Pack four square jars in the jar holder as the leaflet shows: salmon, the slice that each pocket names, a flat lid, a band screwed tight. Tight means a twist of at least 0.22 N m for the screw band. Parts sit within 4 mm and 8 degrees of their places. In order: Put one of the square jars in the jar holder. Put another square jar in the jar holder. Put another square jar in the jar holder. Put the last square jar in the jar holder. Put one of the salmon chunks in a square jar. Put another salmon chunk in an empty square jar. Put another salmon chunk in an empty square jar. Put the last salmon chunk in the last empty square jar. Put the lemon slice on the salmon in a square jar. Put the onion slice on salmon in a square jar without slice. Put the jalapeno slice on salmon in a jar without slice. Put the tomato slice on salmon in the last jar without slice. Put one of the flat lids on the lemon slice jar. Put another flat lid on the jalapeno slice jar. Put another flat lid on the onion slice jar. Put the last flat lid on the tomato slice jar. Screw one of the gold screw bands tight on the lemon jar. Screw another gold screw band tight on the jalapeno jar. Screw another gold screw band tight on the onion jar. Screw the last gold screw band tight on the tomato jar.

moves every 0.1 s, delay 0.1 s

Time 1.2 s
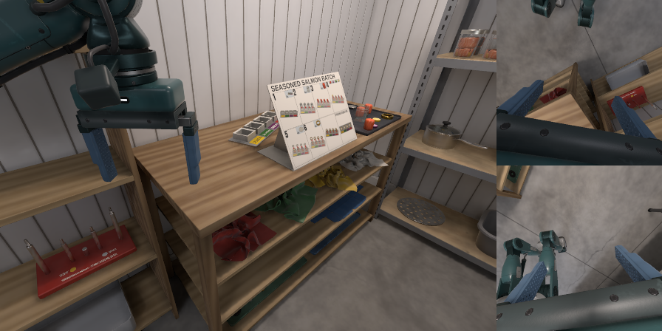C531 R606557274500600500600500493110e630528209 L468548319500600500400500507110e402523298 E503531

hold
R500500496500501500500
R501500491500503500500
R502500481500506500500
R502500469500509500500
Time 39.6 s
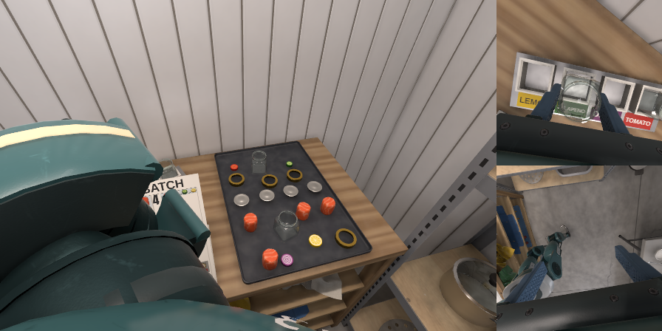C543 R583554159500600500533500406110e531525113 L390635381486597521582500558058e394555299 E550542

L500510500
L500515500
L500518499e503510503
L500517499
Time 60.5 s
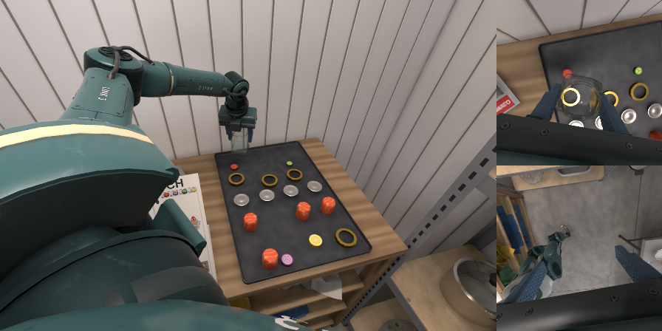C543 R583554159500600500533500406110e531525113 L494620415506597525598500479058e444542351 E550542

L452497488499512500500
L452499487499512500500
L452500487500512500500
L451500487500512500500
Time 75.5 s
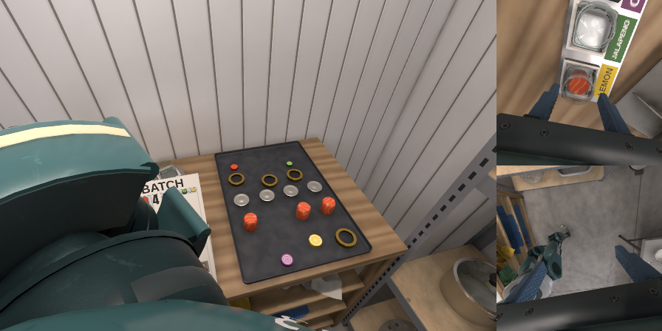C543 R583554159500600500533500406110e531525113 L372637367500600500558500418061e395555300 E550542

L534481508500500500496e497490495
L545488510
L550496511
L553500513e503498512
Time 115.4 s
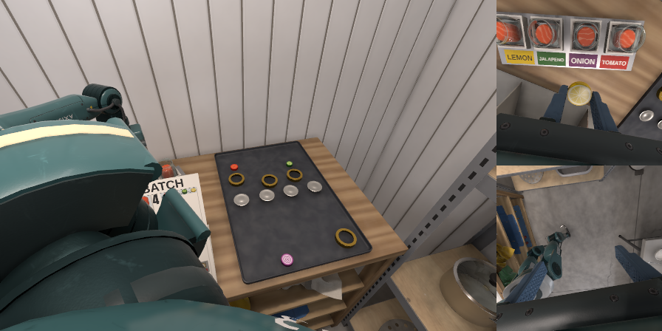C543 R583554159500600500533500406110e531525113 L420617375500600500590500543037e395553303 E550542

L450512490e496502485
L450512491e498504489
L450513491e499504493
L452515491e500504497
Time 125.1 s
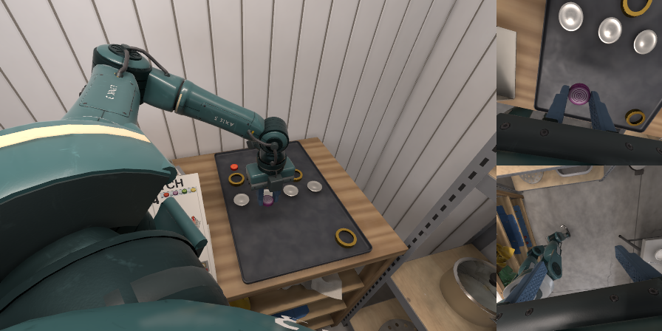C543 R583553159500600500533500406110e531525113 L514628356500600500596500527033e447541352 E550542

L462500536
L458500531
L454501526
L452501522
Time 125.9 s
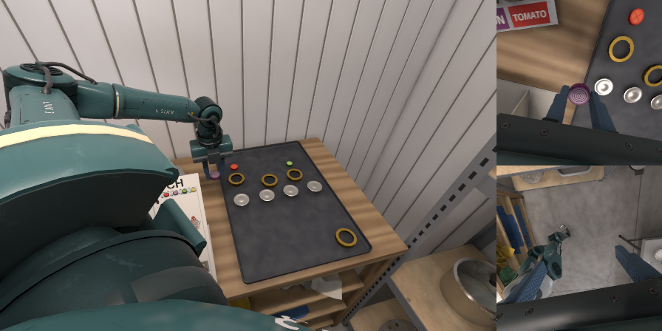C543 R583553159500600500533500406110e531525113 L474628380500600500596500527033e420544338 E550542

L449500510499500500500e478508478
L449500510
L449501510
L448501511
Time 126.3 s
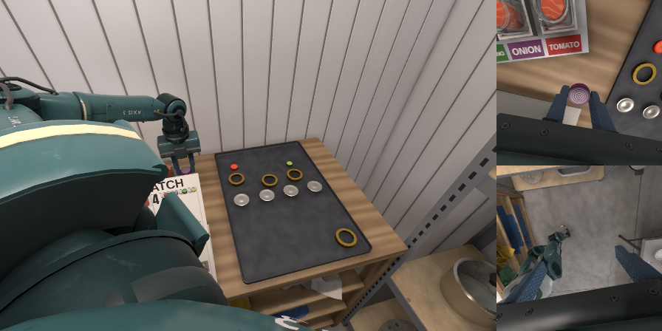C543 R583554159500600500533500406110e531525113 L451628385501600500596499527033e410547329 E550542

L448500511
L449501511
L449502510e495504492
L450504510e498505496
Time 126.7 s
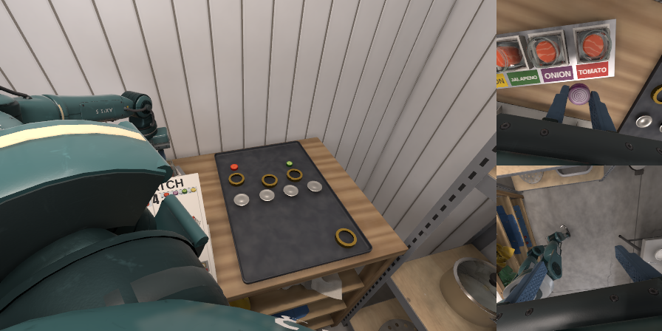C543 R583554159500600500533500406110e531525113 L428629390501600500596500527033e406547324 E550542

L453507510e502502501
L467509507e504502505
L481509504
L492505502
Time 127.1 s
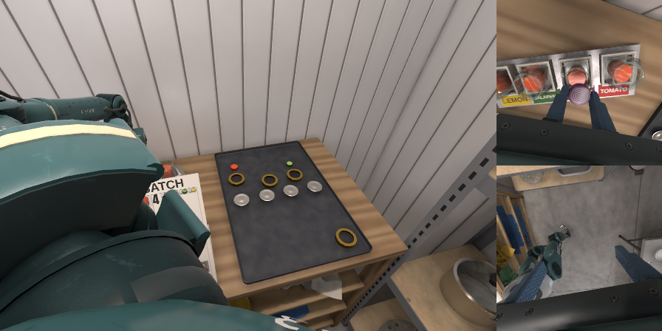C543 R583554159500600500533500406110e531525113 L411632394501600500596499527033e406549324 E550542

L498501501
hold
hold
L501506500
L502512499
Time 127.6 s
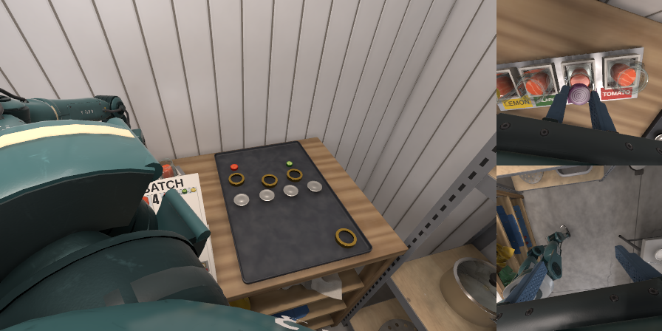C543 R583554159500600500533500406110e531525113 L409633394500600500596500527033e407549325 E550542

L502512500
L500509500
L500505500
L500502500500500500521
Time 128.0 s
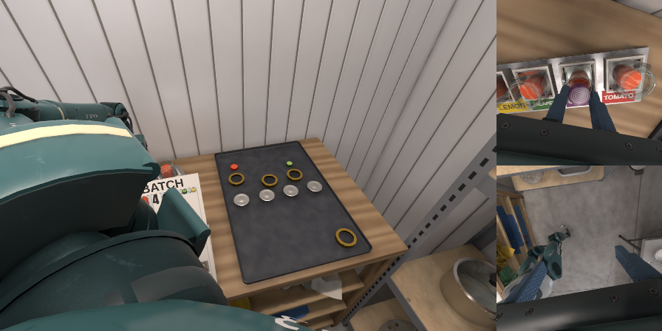C543 R583554159500600500533500406110e531525113 L410638394500600500596500527033e409549327 E550542

L500500500
hold
hold
hold
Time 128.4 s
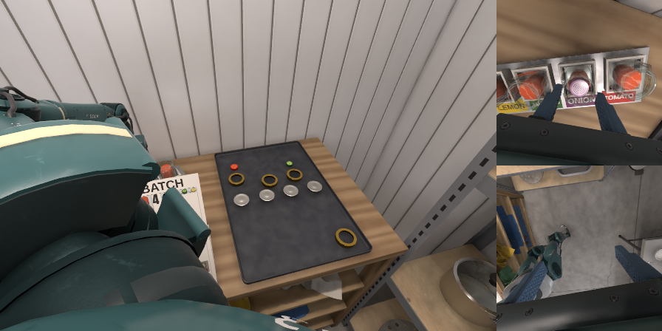C543 R583554159500600500533500406110e531525113 L410638394500600500596500527054e409549327 E550542

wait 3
L500493500
L503485501
L516480504501501501500
L530479507502502501487
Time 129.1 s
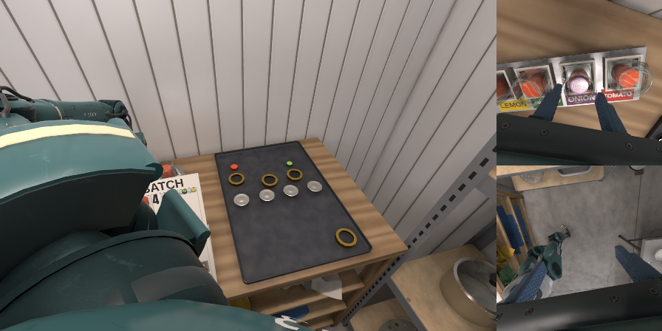C543 R583554159500600500533500406110e531525113 L410635394500600500596500527054e408549326 E550542

L541486510503502501500
L546496512504502501500
L549500512504503501500
L549500512503503501500
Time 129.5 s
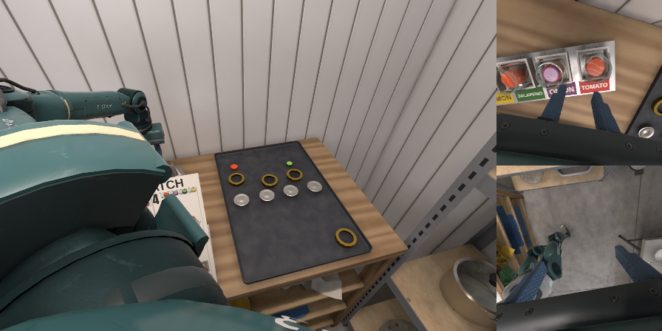C543 R583554159500600500533500406110e531525113 L427629398498600505597500524041e409546328 E550542

L549500512503502500500
L551500512504502500500
L549499512504503501500
L549499512504503501500
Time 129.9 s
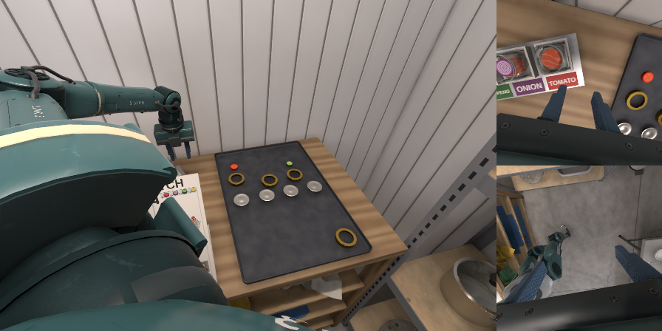C543 R583554159500600500533500406110e531525113 L449629403498599510598500520041e418544336 E550542

L549499512504502500500
L549500512504502500500
L549500513504503501500
L549499512504503501500
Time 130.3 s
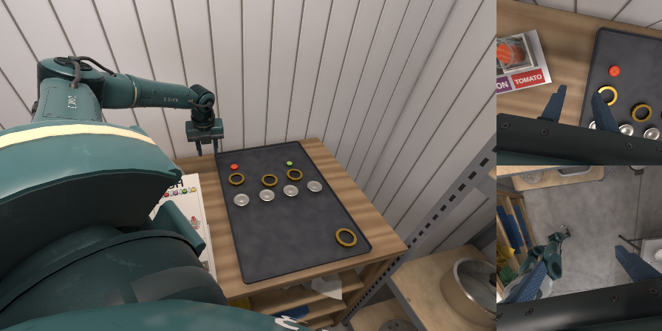C543 R583554159500600500533500406110e531525113 L472629408497599516599500516041e431543345 E550542

L550499512504502500500
L549499512504502500500e541498515
L548500512504503501500
L544499511504503500500
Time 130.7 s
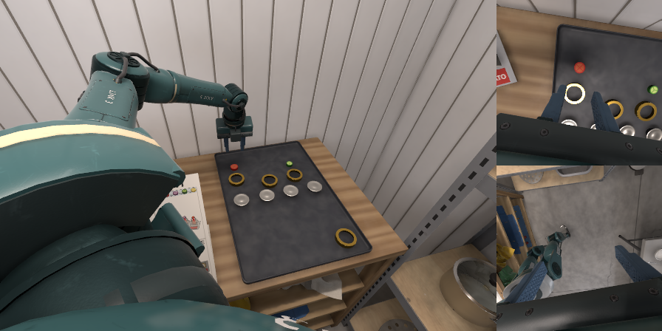C543 R583554159500600500533500406110e531525113 L494629413497598522599500513041e448543352 E550542

L532500507
L521499505502501500500
L510500503
hold
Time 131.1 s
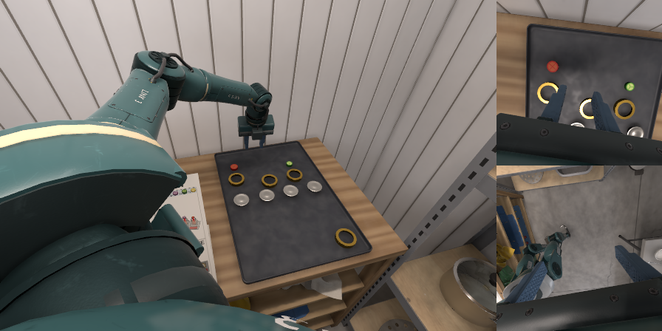C543 R583554159500600500533500406110e531525113 L509629416497597526600500510041e461544354 E550542

hold
hold
B504498500
B514493500
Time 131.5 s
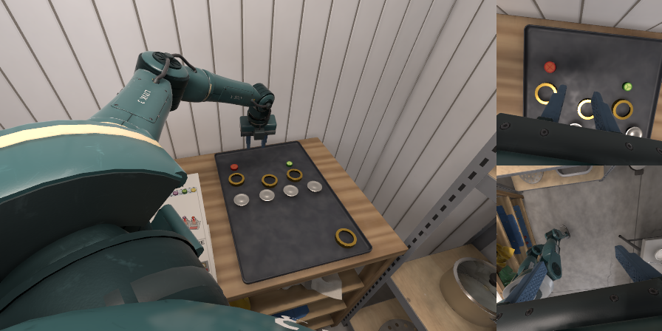C543 R583554159500600500533500406110e531525113 L510629416497596526600500509041e462545354 E550542

B527487500
B539481499
B546477499
B548476499
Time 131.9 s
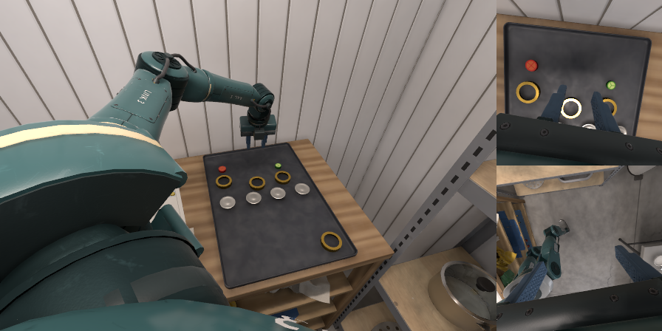C543 R583554159500600500533500406110e528525112 L510629416498596526600500509041e459545353 E550542

B544478500
B535483500
B523489500
hold
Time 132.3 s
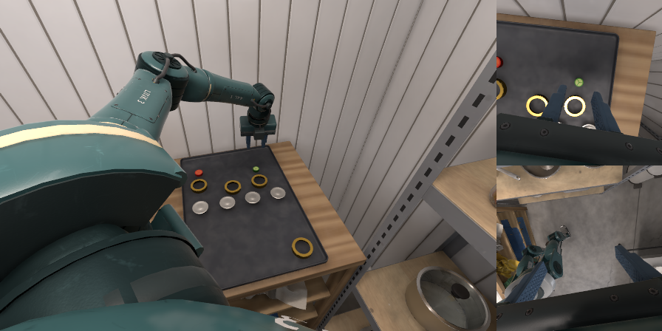C543 R583554159500600500533500406110e529525112 L509629416497596526600500509041e459545354 E550542

hold
hold
hold
hold
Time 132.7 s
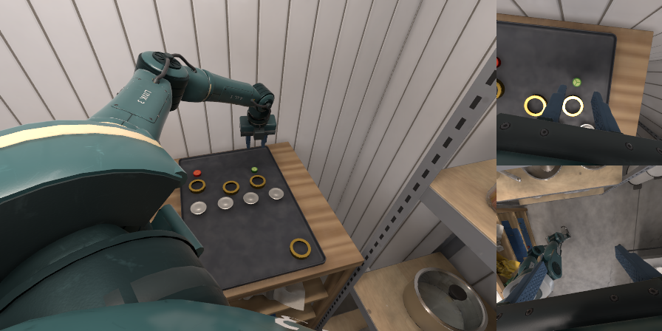C543 R583553159500600500533500406110e532525113 L510629416498596526600500510041e462545354 E550542

hold
hold
hold
hold
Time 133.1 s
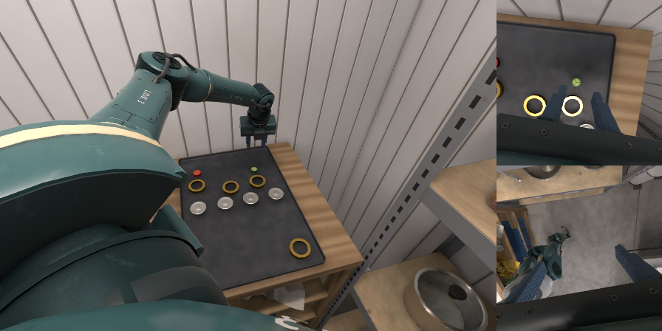C543 R583554159500600500533500406110e531525113 L510629416498596526600500509041e462545354 E550542

L500505500
L500512500
L500522501
L499531501
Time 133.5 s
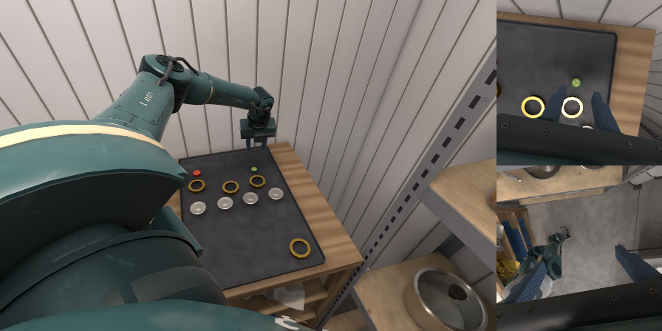C543 R583554159500600500533500406110e531525113 L510632416498597526600500510041e463546354 E550542

L499535501
L500533501
L500525501
L499515501
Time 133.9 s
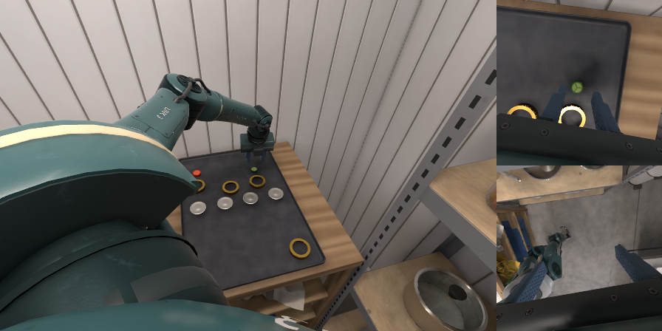C543 R583554159500600500533500406110e531525113 L509647417497597526600500510041e469554353 E550542

L499506501
L500502500
hold
hold
L500504501
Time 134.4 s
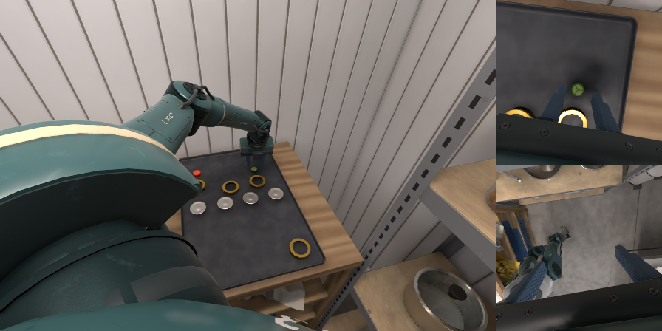C543 R583554159500600500533500406110e531525113 L509650417498597526600500510041e470557353 E550542

L500509501
L500515501
L499518501500500500496
L499515500
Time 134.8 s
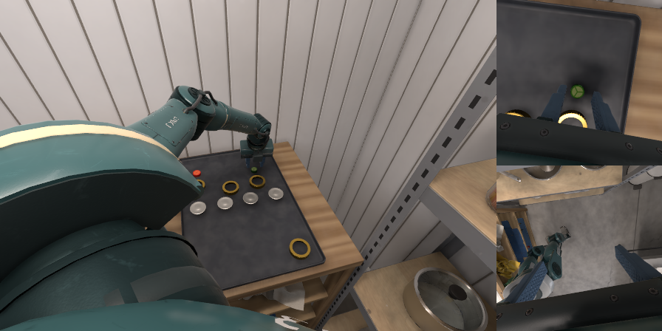C543 R583554159500600500533500406110e531525113 L509654417498597526600500510041e473560352 E550542

L500509501
L501504500
L500501500
hold
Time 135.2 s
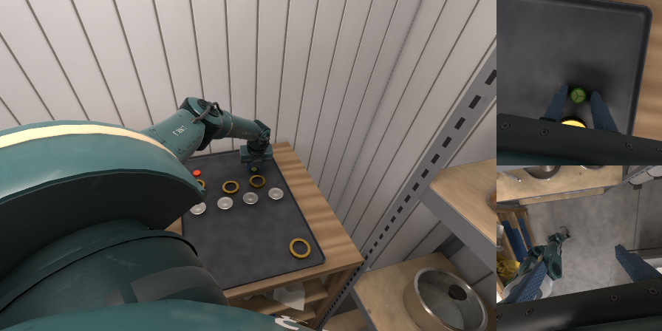C543 R583554159500600500533500406110e531525113 L509658417498597526600500510037e476564351 E550542

L499500500500500500485
hold
L500500500
hold
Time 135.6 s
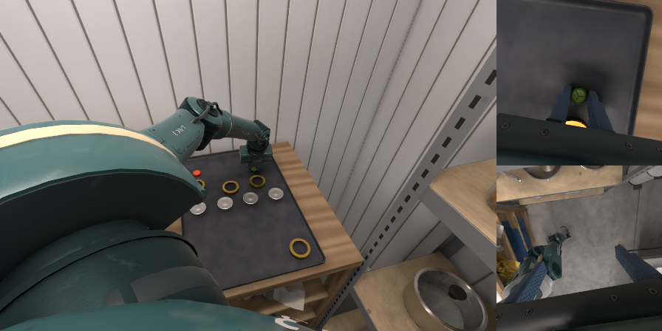C543 R583554159500600500533500406110e531525113 L509658417498597526600500510024e475564351 E550542

L500499500
L500492500
L500484500
L500480500
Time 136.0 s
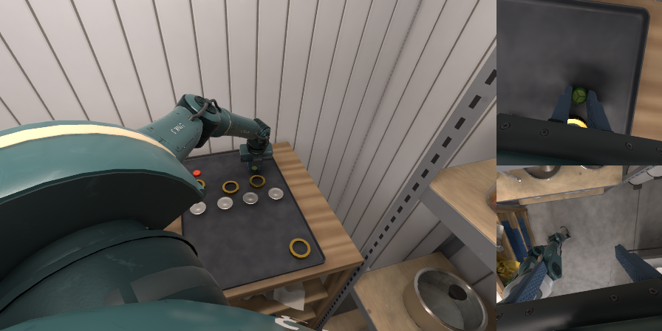C543 R583554159500600500533500406110e531525113 L509657417498597526600500510024e474563351 E550542

L500482500
L500489500
hold
hold
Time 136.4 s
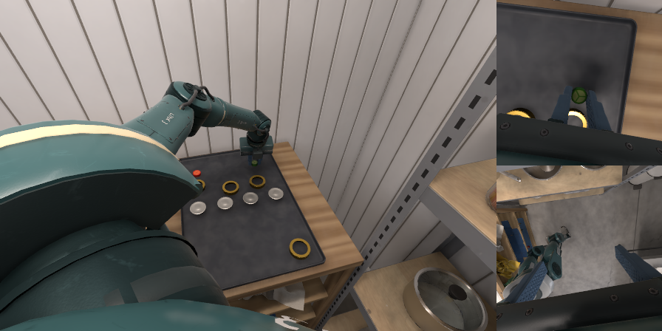C543 R583554159500600500533500406110e531525113 L509650418498597526600500510024e471557353 E550542

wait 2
L499492500
L497482499
L490470497500499500500
L481462494500498500500
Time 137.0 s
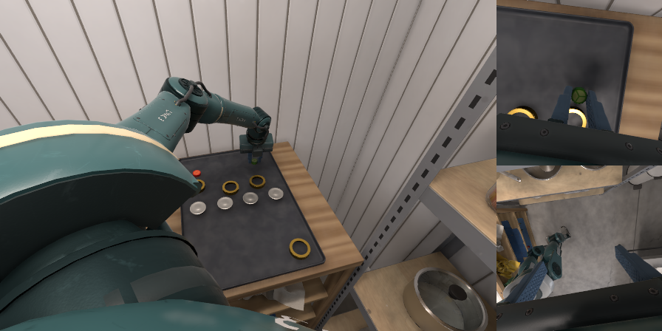C543 R583554159500600500533500406110e531525113 L509646417498597526600500510024e468555353 E550542

L469464490500497500500
L459472487499496500500e452480493
L453482486499495500500e452486488
L451490485500495500500
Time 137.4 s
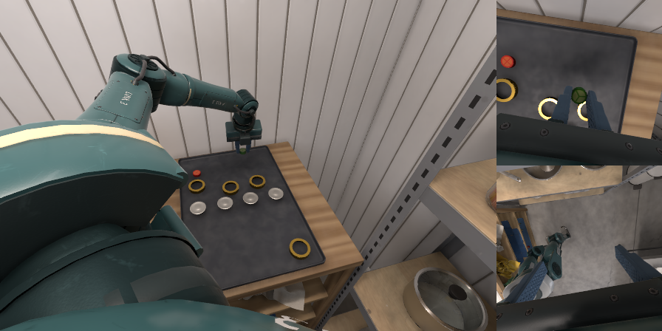C543 R583554159500600500533500406110e531525113 L498632414497596526599500513024e449544352 E550542

L449496484500495501500
L449499484499495500500
L449499484499495500500
L449500485500495500500
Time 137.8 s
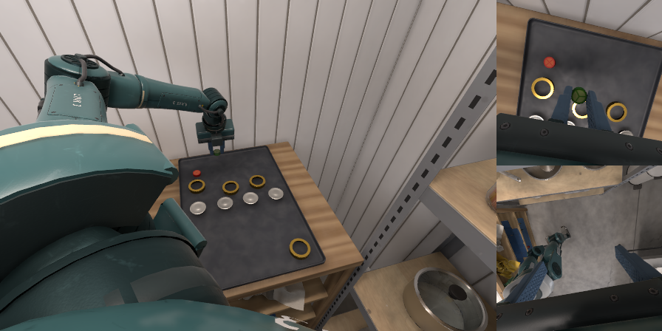C543 R583554159500600500533500406110e531525113 L473628407495596526598500521024e429543344 E550542

L450501485500495500500
L450501484499495500500
L449500484499495501500e472507470
L449500484500495501500
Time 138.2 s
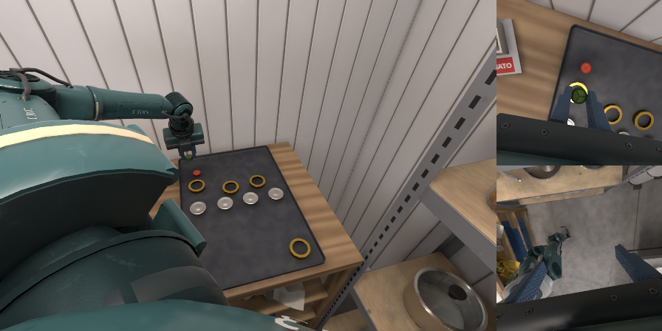C543 R583554159500600500533500406110e531525113 L451628401493597525596500529024e413545332 E550542

L450501484500495500500
L450501484500495500500
L449500485500495500500e482505469
L448500484500495500500
